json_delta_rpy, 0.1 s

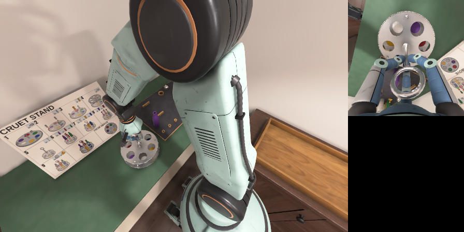R 363 26 946, 2 -1 -100, 100 9 2, 6, tips 0 -10 146, 11 6 147, -8 7 146. Base. Camera 22 152 1504, 41 -47 -78, -76 -65 0

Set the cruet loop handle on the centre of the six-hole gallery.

{"arm": {"grip": 0.06, "thumb": {"thumb_x": 0.0, "thumb_y": -3.3, "thumb_z": 1.1}, "index": {"index_x": 4.6, "index_y": 2.0, "index_z": 1.6}, "middle": {"middle_x": -3.2, "middle_y": 2.1, "middle_z": 1.1}}}
